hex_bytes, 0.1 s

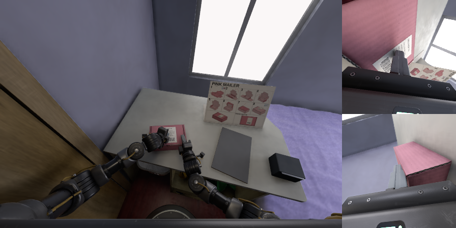R 74 702 426, -16 18 97, 1 98 -18, 0. L -25 695 442, 32 68 65, 31 -73 61, 0. Base. Head 0 49. Camera 779, 0 75 66, 100 0 0

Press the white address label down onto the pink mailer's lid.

800800800800800800FFC7507FF800800800800FF6800800800800800
